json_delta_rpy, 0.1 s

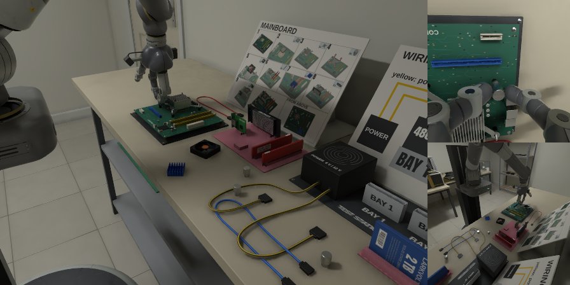R 503 222 61, 1 17 -99, 2 99 17, 14, tips 0 -20 176, 30 124 158, 0 17 178, -30 123 158. Camera 143 -760 434, 44 76 -47, 86 -51 -2

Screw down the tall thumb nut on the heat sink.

{"arm": {"position": {"x": -0.4, "y": -0.8, "z": -0.7}, "rotation": {"roll": 0.1, "pitch": -0.1, "yaw": 1.2}, "grip": 0.06, "thumb": {"thumb_x": 0.0, "thumb_y": 2.3, "thumb_z": -1.7}, "index": {"index_x": 0.0, "index_y": -1.8, "index_z": 1.6}, "middle": {"middle_x": 0.0, "middle_y": -3.9, "middle_z": -2.0}, "ring": {"ring_x": 0.0, "ring_y": -2.4, "ring_z": 2.3}}}
